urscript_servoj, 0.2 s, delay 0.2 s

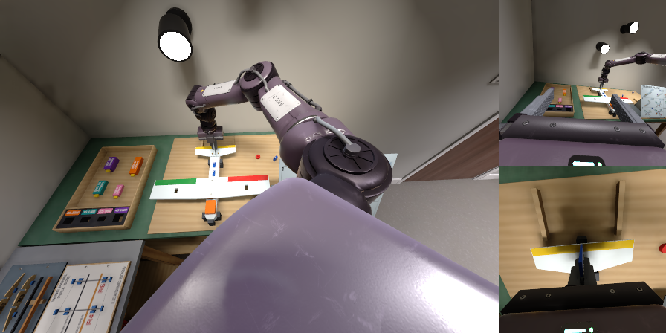R joints 85 40 -118 52 -62 16 -24, 575 -402 95, 0 0 -100, -76 -65 0, 4. L joints -33 67 44 93 -60 61 -136, 447 399 402, 48 -88 -7, -87 -48 10, 110. Torso joints 827. Base. Head -53 55. Camera 95 -55 728, 34 -46 -82, -80 -60 0
servoj([1.4872, 0.6949, -2.0669, 0.9019, -1.0840, 0.2744, -0.4184]) # right
rq_move(246) # right
servoj([-0.5726, 1.1653, 0.7717, 1.6250, -1.0397, 1.0602, -2.3722]) # left
rq_move(0) # left
set_torso([0.827])
set_base([0.000, 0.000, 0.0000])
set_head([-0.9299, 0.9578])

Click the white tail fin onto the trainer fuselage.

servoj([1.4464, 0.6665, -2.0723, 0.8525, -1.0561, 0.2880, -0.4251]) # right
rq_move(254) # right
servoj([-0.5643, 1.1686, 0.7645, 1.6259, -1.0337, 1.0559, -2.3635]) # left
set_torso([0.826])
set_base([0.000, 0.000, 0.0005])
